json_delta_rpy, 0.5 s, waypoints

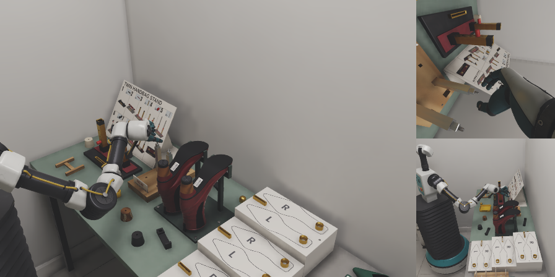R 590 -515 200, 58 -50 -64, 65 76 0, 37, tips 15 21 125, 24 73 125, 6 73 125, -10 40 66, -22 39 60. Base. Camera -808 -903 1076, 85 10 -52, 12 -99 0

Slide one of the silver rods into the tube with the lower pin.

{"arm": {"position": {"x": 0.3, "y": 1.2, "z": -25.7}, "rotation": {"roll": 0.0, "pitch": -0.1, "yaw": 0.0}, "thumb": {"thumb_x": 0.1, "thumb_y": 0.0, "thumb_z": 0.0}, "index": {"index_x": 0.0, "index_y": 0.1, "index_z": 0.0}, "middle": {"middle_x": 0.0, "middle_y": 0.1, "middle_z": 0.0}, "ring": {"ring_x": 0.0, "ring_y": 0.0, "ring_z": 0.1}, "little": {"little_x": 0.2, "little_y": 0.0, "little_z": 0.0}}, "base": {"forward": 0.0, "left": -0.1, "turn_left": 0.0}}
